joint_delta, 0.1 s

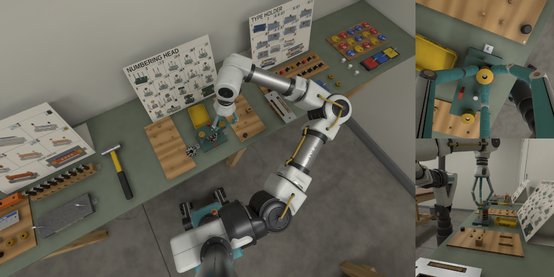R joints 119 58 -92 111 -74 101 57, 451 -212 128, 0 0 -100, -100 4 0, 24, tips 0 -18 200, 16 9 199, -16 9 200. Torso joints 251. Camera 142 -29 869, 34 -12 -93, -35 -94 0

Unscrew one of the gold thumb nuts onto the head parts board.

R475501527501492509144485t500512497i488493496m514492495 T502
